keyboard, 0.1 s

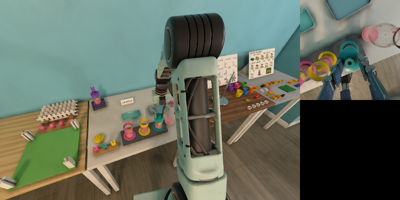R 61 577 515, 0 100 0, 98 0 17, 40. Base. Camera 739, 0 66 75, 100 0 0

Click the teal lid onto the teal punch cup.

> r6 w1
